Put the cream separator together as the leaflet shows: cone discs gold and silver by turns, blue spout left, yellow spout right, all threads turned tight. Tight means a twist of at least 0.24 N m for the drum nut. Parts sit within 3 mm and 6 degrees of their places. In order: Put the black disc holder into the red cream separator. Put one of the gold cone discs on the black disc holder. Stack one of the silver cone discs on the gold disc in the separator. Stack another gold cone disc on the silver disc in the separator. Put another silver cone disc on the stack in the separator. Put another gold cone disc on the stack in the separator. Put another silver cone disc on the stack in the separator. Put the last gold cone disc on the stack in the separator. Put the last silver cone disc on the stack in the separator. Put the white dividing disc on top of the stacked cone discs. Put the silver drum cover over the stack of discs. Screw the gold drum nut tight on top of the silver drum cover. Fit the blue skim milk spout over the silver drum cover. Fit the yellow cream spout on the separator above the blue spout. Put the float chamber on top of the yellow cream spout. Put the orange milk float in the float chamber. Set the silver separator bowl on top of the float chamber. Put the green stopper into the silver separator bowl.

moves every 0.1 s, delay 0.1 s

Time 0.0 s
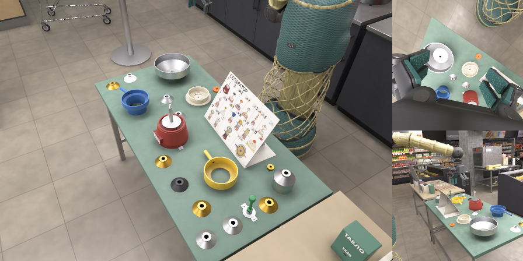C546 R504687677500600500571500430112e619598693

hold
Re499498506
Re496495514
Re496494515
R501499500
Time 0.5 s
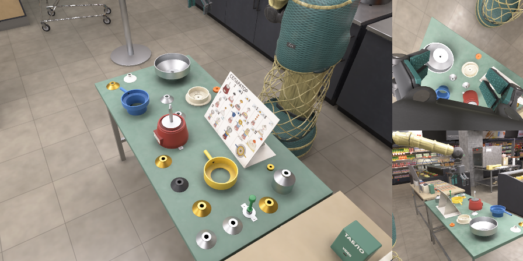C546 R504687677500600500571500430112e618596697

hold
hold
hold
hold
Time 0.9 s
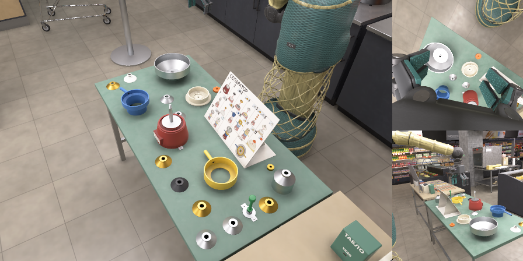C546 R504687677500600500571500430112e618596698

R500500500
B500500505
B500500517
B500500533
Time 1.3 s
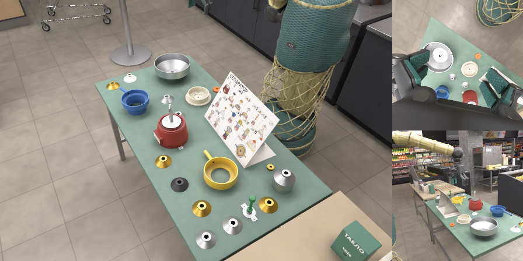C546 R505687674500600500573500431112e618596697

R501500497 B500500548
B500500559
R501499498 B500500566
R501499499 B500500569
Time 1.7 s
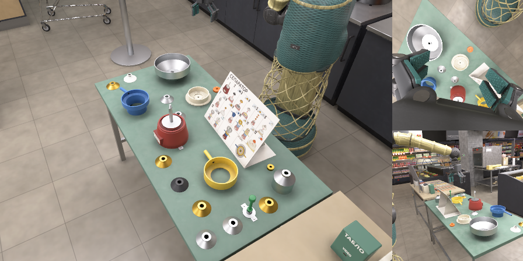C546 R515687644500600500583500444112e623596686

B500500567
R501500500 B500500559
B500500548
B500500534
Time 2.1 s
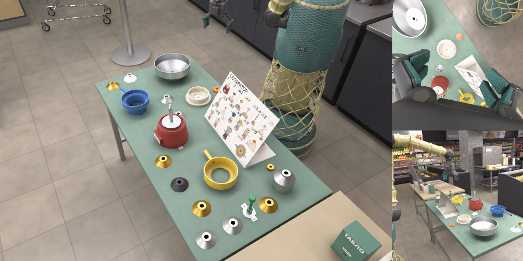C546 R531687615500600500592500460112e629596676

R499500502 B500500518
R499500502 B503500505
R499499503 B511500499
R499500500 B521500499
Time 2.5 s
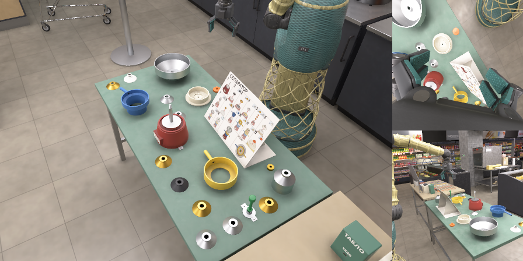C546 R533687610500600500593500463112e630596672

B530500499
B539500499
B548500500
B555500500
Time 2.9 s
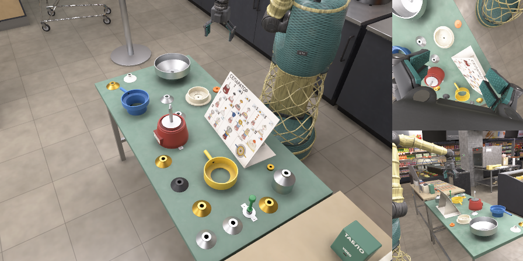C546 R527687595500600499593500463112e624596657

B561500500
B565500500
B568500500
B570500500
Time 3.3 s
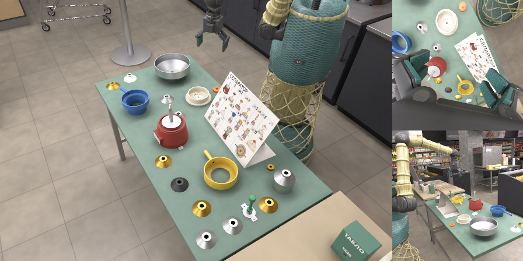C546 R517687569500600500593500463112e614596632

B569500501
B567500501
B564500500
B560500500
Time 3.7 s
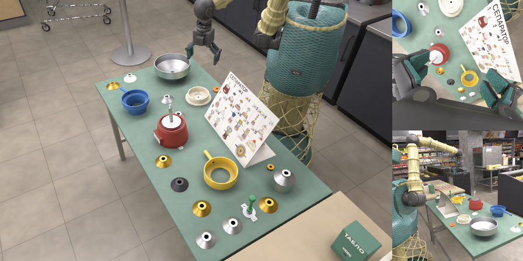C546 R507687542500600500593500463112e603596605

B553500500
B546500500
B538500501
B528500501
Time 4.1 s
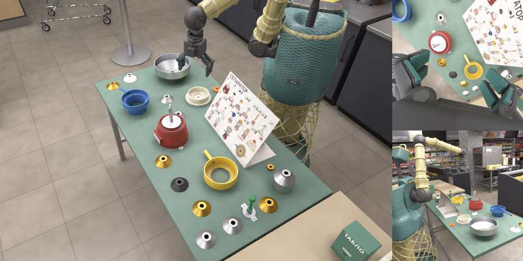C546 R499688523500600500593500463112e596596586

B518500500
B508500499
B502500490
B500500475
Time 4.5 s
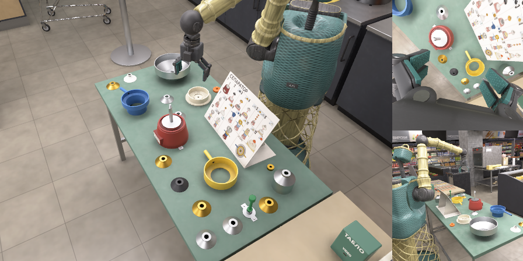C546 R497687520500600500592500462112e594596582

R499500502 B499500465
B499500466
B499500479
hold
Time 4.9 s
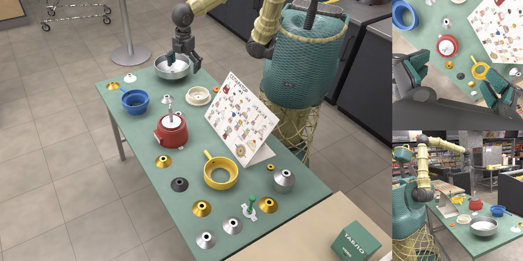C546 R487687534500600499589500454112e590596587

R502500497
hold
hold
hold
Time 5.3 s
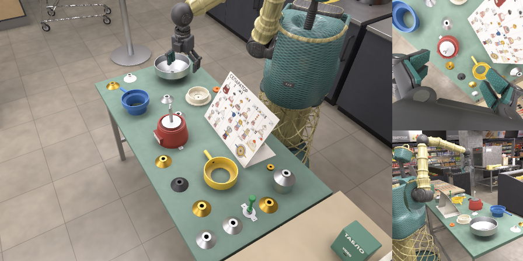C546 R488688534500600500589500454112e590596587

hold
hold
R500501499
R501503496501498500500
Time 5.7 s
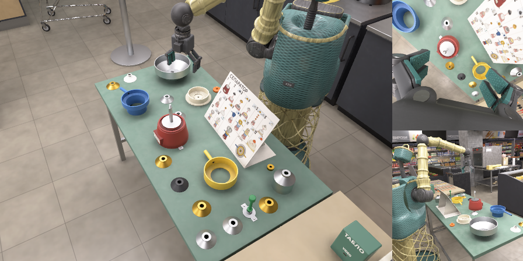C546 R488688534500600500589500454112e590596587

R501507491503496499500e491501497
R501511484504494498500e483502496
R501516478505493498500e478503494
R503520473506491497500e474505492
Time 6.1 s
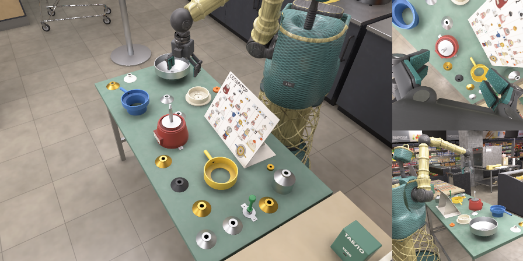C546 R488692528502600506592501461112e584597585

R505523469506488497500e469507490
R505525464506486497500e465509489
R506526460506486497500e460511488
R507526457505485497500e457514488
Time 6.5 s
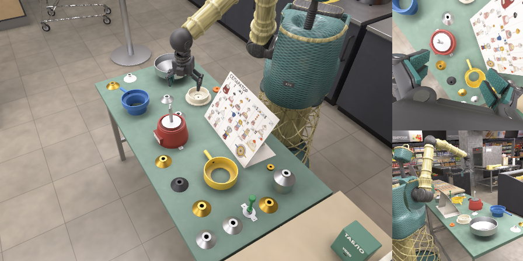C546 R491703512504599516598499480112e569601579

R508525455504484497500e455516489
R508524454502484497500e453519490
R507521454501485498500e452521491
R506518453499486498500e451524492
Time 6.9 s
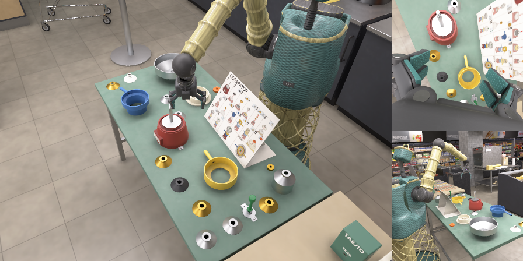C546 R494713493503597523600496503112e549609574

R504514454497487498500e452525494
R502510457496488499500e453527495
R498505459494490499500e455528497
R494501463493492499500e458528499
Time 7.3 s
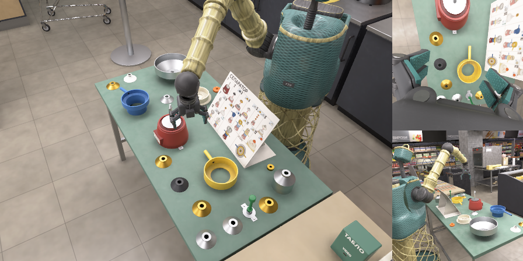C546 R495718473501598519598495522112e530621570

R491499467493494500500e460527501
R488497471493496500500e463527503
R485495476492498500500e468525503
R483494481493499500500e472523505
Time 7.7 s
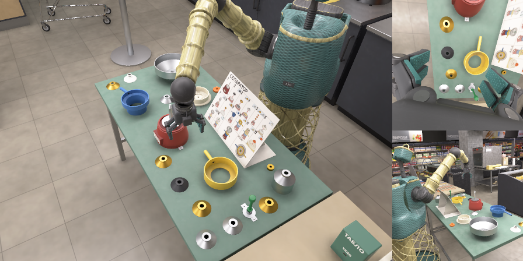C546 R490717461500600509596497529112e514633570

R483493485494500500500e475520504
R484494489495500500500e480517504
R487496492495501500500e484513505
R490497495e489510504
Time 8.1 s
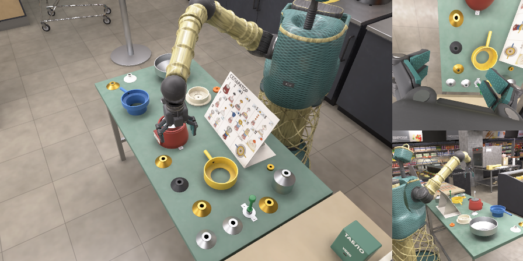C546 R483714455501600502596499528112e506641571

R494497497498500501500e493506502
R498499498
hold
hold
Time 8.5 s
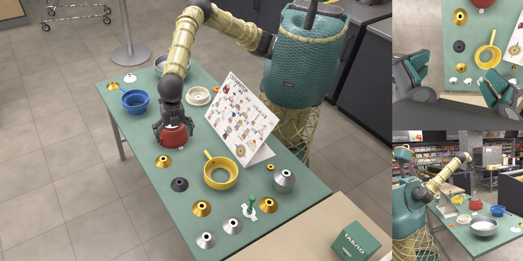C546 R481714454500600500596500528112e504642571

R501510501500501500460
R501523500500502500460
R500538500500503500460
R500548500500504500460
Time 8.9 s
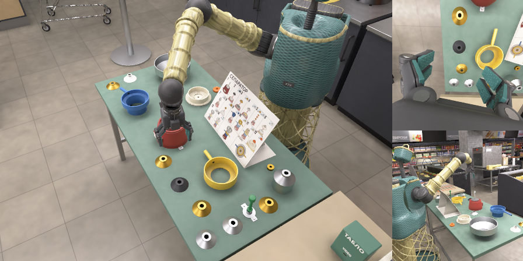C546 R481723454500600500597500526075e503644571

R500552500499504500478e490517495
R501553500499504500500e490518494
R501554501500504500500e492519492
R501554500500504500500
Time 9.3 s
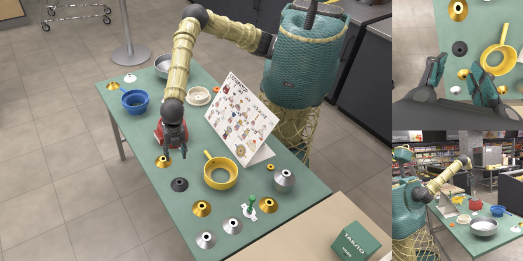C546 R481746454500600500598500520054e499652567

R501554500500504500500
R501554501499504500500
R501552501499504500500e493522490
R501548500500504500500
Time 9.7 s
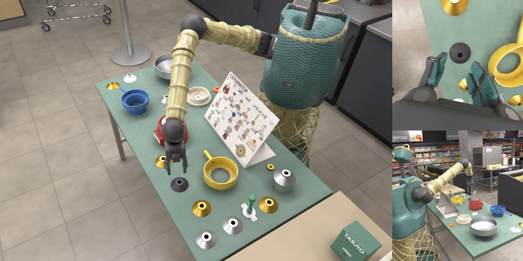C546 R482770454500600500599500514054e497661562

R500537500
R500524500499501500500
R501511500499501500500
R501505501
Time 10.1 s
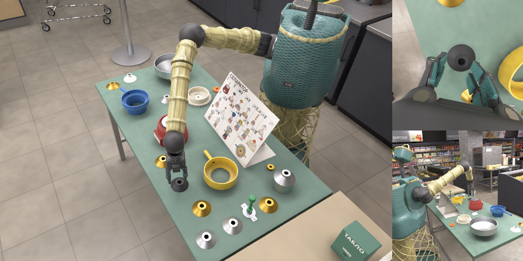C546 R481782454501600500599500511054e496667559

hold
hold
hold
hold
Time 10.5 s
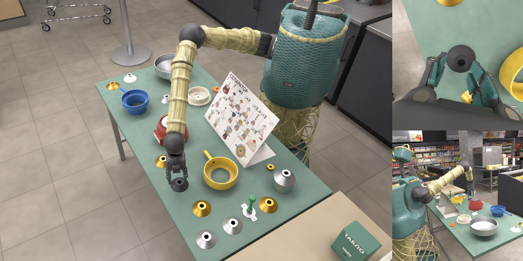C546 R481782454500600500599500511054e496667559

hold
R503503501
R505507502
R506509503
R505509502
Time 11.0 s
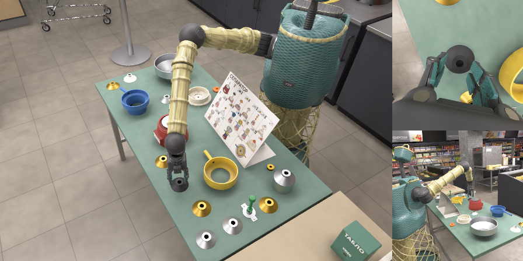C546 R483785455500600500599500511054e497667559

R503511501
R501513501
R500511500
R500506500
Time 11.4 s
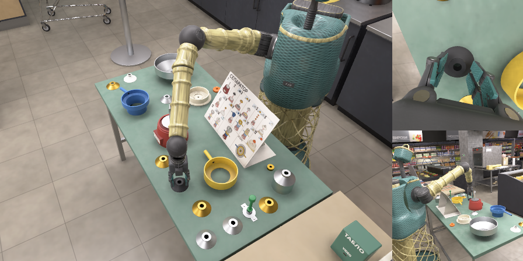C546 R484790455500600500599500511054e497669557

hold
hold
R501500500500500500474
hold
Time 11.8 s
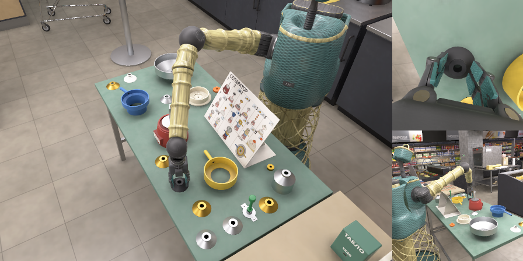C546 R484790455500600500599500511050e497669557

hold
R500503501
hold
hold
R500503500500500500492
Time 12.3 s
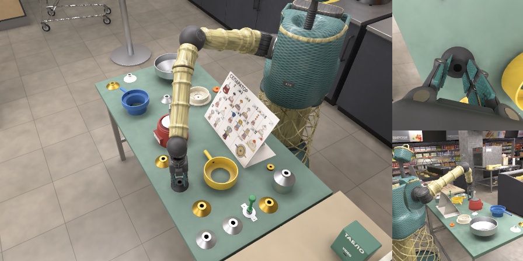C546 R484789455500600500599500511036e497669557

hold
R500498501
R500488501e498495506
R499472504e497487512
R499458511
R498453520
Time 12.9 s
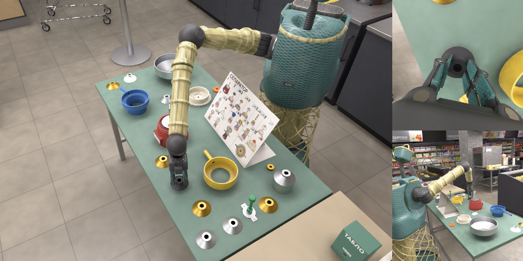C546 R483782457500600499599500511036e496663562

R496455528
R494460535e493471539
R494463539e491474543
R494466542e492476545
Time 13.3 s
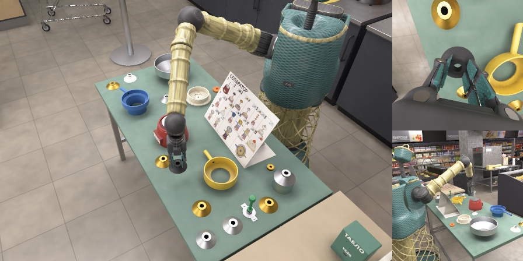C546 R481763470500600499599500511036e493650579

R493467544e493477546
R493468545e494479547
R493469544e496481547
R493469544e497484548
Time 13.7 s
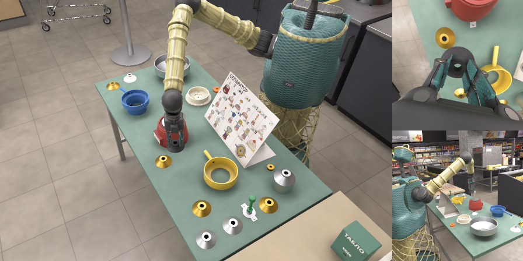C546 R478750488500600499599500511036e490640600

R493468544e498486549
R494468545e499488549
R493469545e500490549
R493469544e500492550
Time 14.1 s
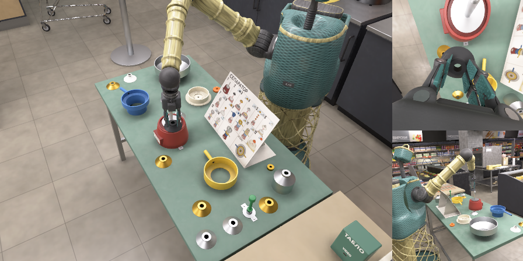C546 R475736507500600499599500511036e489635622

R493469544e501495549
R493475545e502498548
R493486544e500503546
R495498534
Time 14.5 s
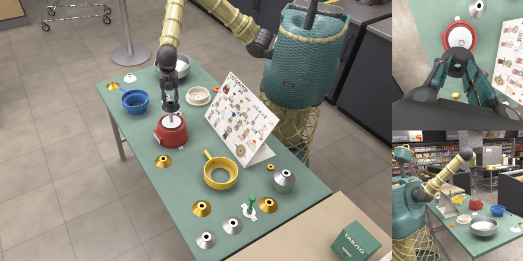C546 R471725527500600499599500511036e489634644

R497507518
R499510505
R501508500
R501504500
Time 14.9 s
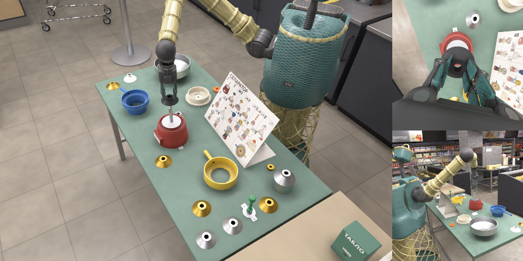C546 R470728533501600500599499511036e488636647

R500502501
R500502500
hold
R501501500
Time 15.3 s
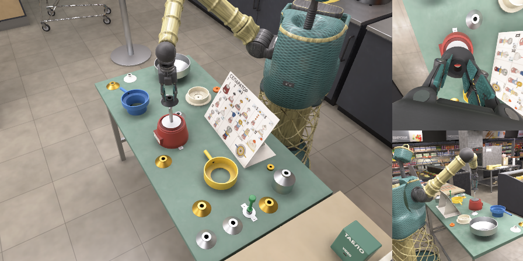C546 R470729534501600500599499511036e488636647

hold
hold
hold
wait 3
R501509499
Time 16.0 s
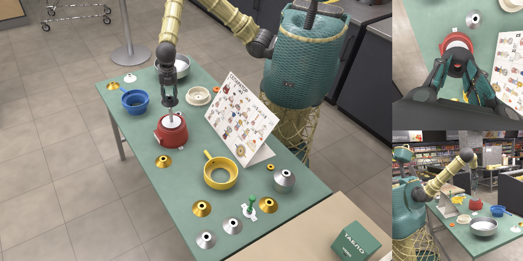C546 R470729534500600500599500511036e488636647

R501520498e494507494
R500528498e492509493
R500531499e493509493
R501532500e493509492
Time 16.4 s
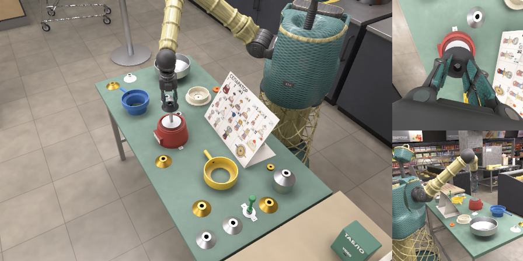C546 R470740533501600500599499511036e485639644

R501532500e493509492
R501532500e492509491
R500531500e493509491
R501527500e494508492
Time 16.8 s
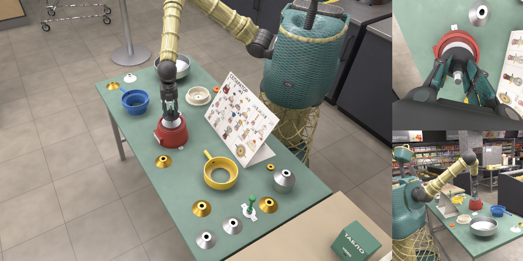C546 R470754533501600500599499511036e482643640

R501521500e495507494
R501512500
R501506500
hold
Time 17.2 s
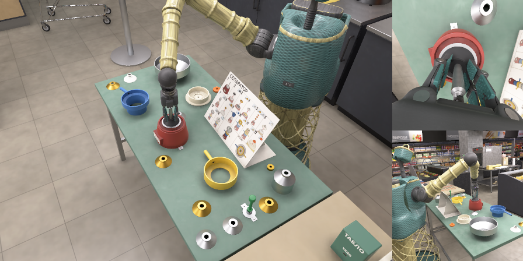C546 R470761533500600500599500511036e481645638

hold
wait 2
R501499500500500500519
hold
hold
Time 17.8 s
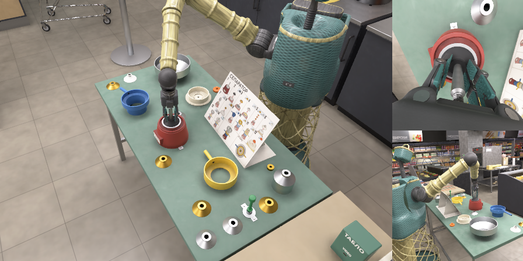C546 R470761533500600500599500511050e481645638

R500500500
R500494500
R501484500
R502471499e506492509
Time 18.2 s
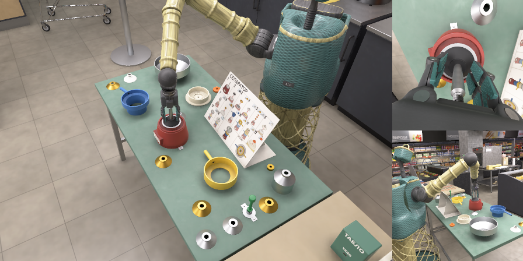C546 R470759533501600500599499511055e482644639

R502459498e508489512
R504451497e511486511
R507448494e513483507
R511449490e514482501
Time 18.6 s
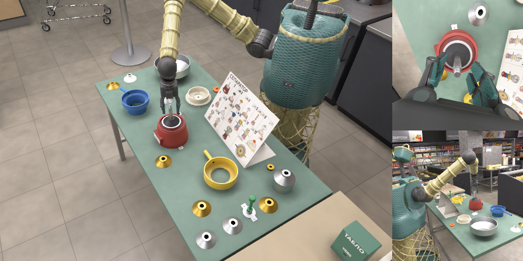C546 R471741532500600499599500511055e486638644

R516451485e515481495
R522457480e516481488
R527464474e516480480
R533475469e515481473
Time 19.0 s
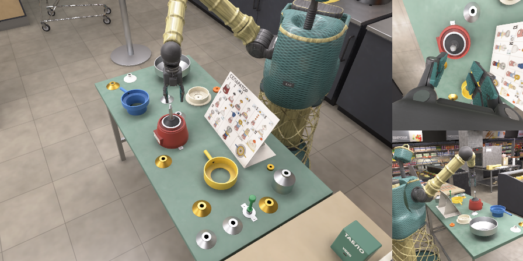C546 R479721525500600499599500511055e493630639

R537485466e515484468
R538495465e514487464
R539503464e513490462
R539509464e513492461
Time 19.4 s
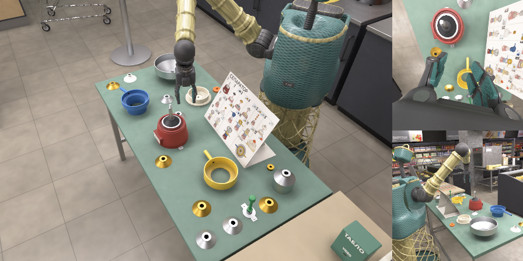C546 R495716511500600500599500511055e500623624

R539514464e513495460
R538517465e513497459
R537520467e512499459
R536522467e513501459
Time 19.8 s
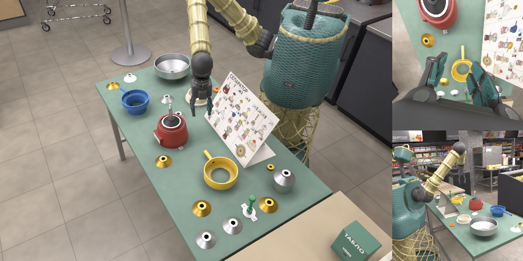C546 R511722496500600500599500511055e506621605

R535524467e514503458
R535525467e514505458
R534526468e514507458
R534527469e516509459
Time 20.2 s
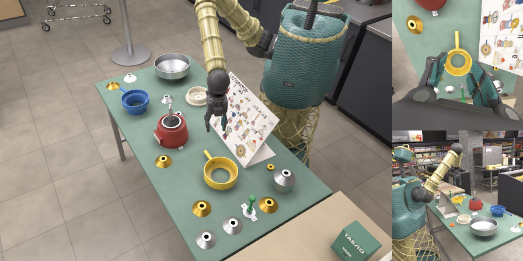C546 R527732482500600501599500511055e513623587

R534527468e517510459
R534526468e518512459
R534527468e518513459
R534527468e519515460
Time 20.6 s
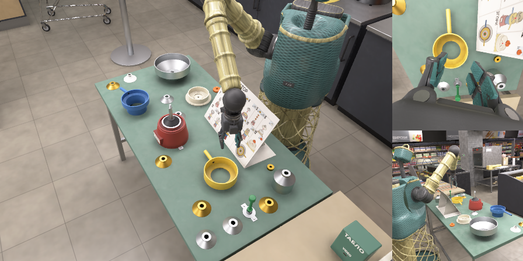C546 R542744469500600501599500511055e522628569

R534527468e521516460
R534527469e522518461
R534527468e522519462
R533527468e523521463
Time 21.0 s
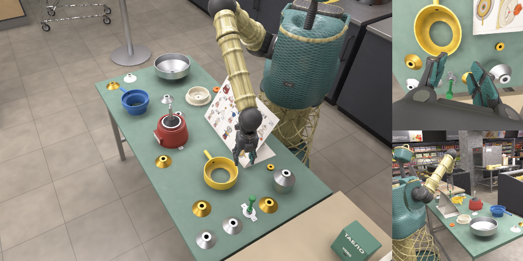C546 R557755455500600500599500511055e531636552

R533527468e523523465
R534527468
R534527468
R532527469
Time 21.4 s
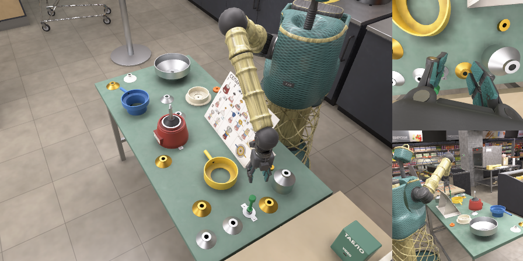C546 R572767442500600501599500511055e543646536

R530527471
R523525478e517525477
R513521487
R503515495
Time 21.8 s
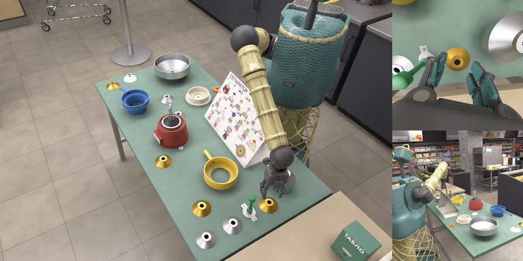C546 R584778431500600501599500511055e551657526

R500508498
hold
hold
hold
